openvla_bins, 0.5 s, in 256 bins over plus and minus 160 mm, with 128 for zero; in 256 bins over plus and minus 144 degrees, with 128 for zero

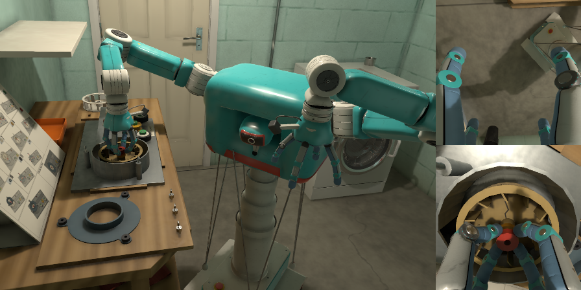R -298 13 1046, -7 88 47, -10 46 -88, 24, tips 0 -19 123, 18 0 123, 0 18 123, -19 0 123. L 194 53 761, -6 88 47, -83 -30 46, 126, tips 0 73 123, 73 0 123, 0 -73 123, -73 0 123. Base. Camera 603, 6 -88 -47

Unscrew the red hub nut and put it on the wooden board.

128 128 128 125 165 148 61 128 126 128 130 128 128 128 130 128 126 128 128 128 128 128 128 128 128 255 128 128 128 128 128 128 128 128 128 128 128 128 128 128 128
